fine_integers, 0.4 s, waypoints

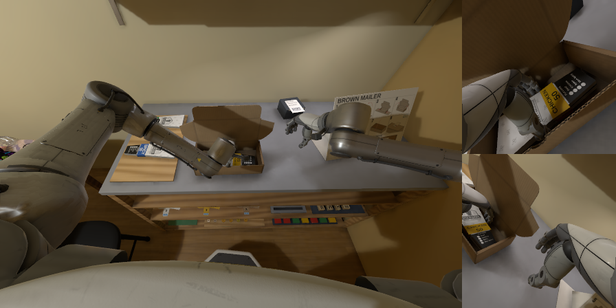R 599 -214 1005, 7 4 -100, 89 46 8, 60, tips 12 13 134, 25 89 135, 6 89 136, -12 89 131. L 579 52 852, 0 0 -100, -100 -1 0, 85, tips 10 0 134, 25 -102 135, 7 -101 135, -11 -102 131. Base. Head 5 53. Camera 130 5 1492, 60 5 -80, 9 -100 0
59943,-21397,100482,16106,26451,1139,6008,1235,1272,13428,2510,8903,13539,636,8897,13560,-1174,8947,13143,57917,5152,85169,-22250,22121,43,8495,1033,-23,13407,2517,-10181,13532,707,-10095,13536,-1110,-10204,13133,0,0,0,891,9206

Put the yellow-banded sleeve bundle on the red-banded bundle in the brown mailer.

59948,-21406,100480,16104,26447,1115,6006,1216,1284,13427,2506,8893,13540,640,8901,13556,-1170,8962,13145,57813,5150,88298,-22255,22116,40,8502,1022,-57,13410,2512,-10218,13528,607,-10215,13532,-1105,-10224,13131,-5,-8,0,914,9198
